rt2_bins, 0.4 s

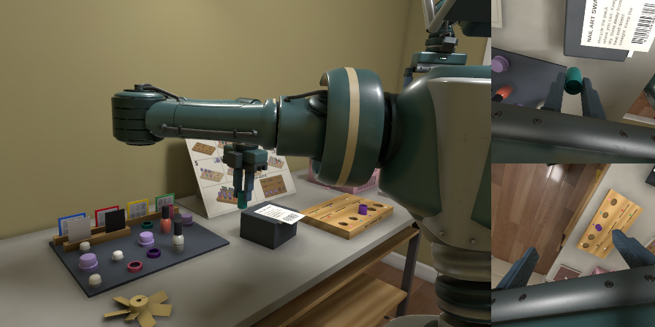R 411 -69 379, 0 0 -100, 0 100 0, 110. L 320 383 133, 1 1 -100, -63 -77 -1, 24. Base. Camera -482 317 414, 97 8 -24, 9 -99 5

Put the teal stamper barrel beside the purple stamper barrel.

0 128 128 128 128 128 128 0 168 50 139 128 128 128 208 128 128 128
